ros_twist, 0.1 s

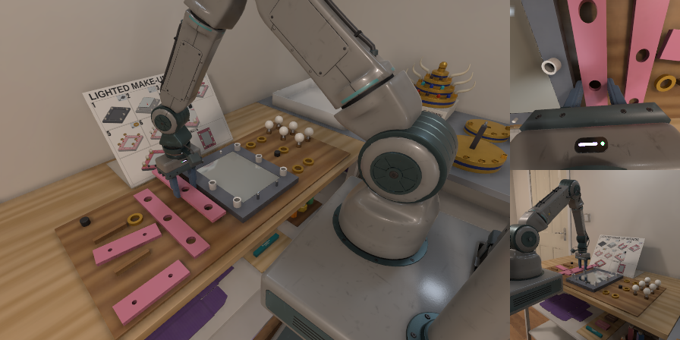R 548 87 41, 1 0 -100, 7 100 0, 44. Base. Camera 19 410 534, 52 -62 -59, -77 -64 0

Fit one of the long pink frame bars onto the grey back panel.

twist: {linear: {x: -0.079, y: -0.108, z: 0.125}, angular: {x: 0.07, y: 0.04, z: -0.09}}
gripper: {position: 0.034}
cmd_vel: {linear: {x: 0.000, y: 0.000}, angular: {z: 0.00}}
